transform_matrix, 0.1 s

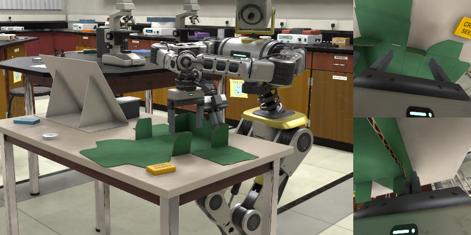R 350 178 49, 0 50 -86, -100 -1 -1, 3. L 531 232 95, -1 -1 -100, 100 1 -1, 94. Base. Camera 1382 1453 454, -54 -81 -22, -83 55 1
right matrix: 0.016 -1.000 0.001 0.350 -0.865 -0.013 0.502 0.178 -0.502 -0.009 -0.865 0.049; gripper: 0.003
left matrix: -0.009 1.000 -0.007 0.531 1.000 0.008 -0.014 0.232 -0.014 -0.007 -1.000 0.095; gripper: 0.094
base: 0.000 0.000 0.000

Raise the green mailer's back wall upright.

right matrix: 0.012 -1.000 -0.005 0.350 -0.868 -0.013 0.497 0.177 -0.497 -0.002 -0.868 0.048; gripper: 0.000
left matrix: -0.009 1.000 -0.002 0.541 1.000 0.009 -0.005 0.233 -0.005 -0.002 -1.000 0.066
